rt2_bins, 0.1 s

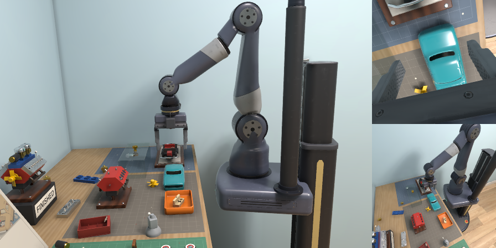R 338 47 100, 1 -1 -100, -98 -21 -1, 88. Base. Camera 82 1093 426, 18 -96 -22, -98 -18 -3

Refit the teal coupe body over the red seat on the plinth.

0 124 143 127 128 129 127 52 128 128 128
